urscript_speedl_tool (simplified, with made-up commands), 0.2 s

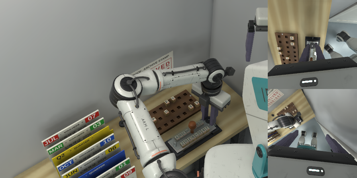R 322 961 902, 0 100 0, 100 0 -10, 128. L 157 1312 942, 0 100 0, 72 0 -70, 24. Camera 2149, -7 76 64, 100 9 0

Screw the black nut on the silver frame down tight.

right: speedl(in_tool([0.000, 0.000, 0.000, 0.00, 0.00, 0.00]), a=5)
right: rq_move(0)
left: speedl(in_tool([0.000, 0.000, 0.000, 0.04, -0.01, 2.18]), a=5)
left: rq_move(255)
